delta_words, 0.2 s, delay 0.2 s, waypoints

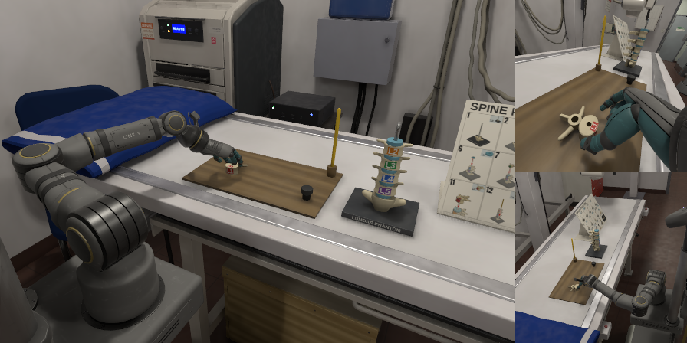R -79 464 927, 21 82 54, 93 0 -36, 39, tips 13 4 104, 12 74 105, 5 37 62. Base. Camera 515, 0 47 88, 100 -1 0

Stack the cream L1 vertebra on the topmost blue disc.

R right 3 down 23 away 10 tipaway 0 close 1t500500500i500500500m500500500 B500499500
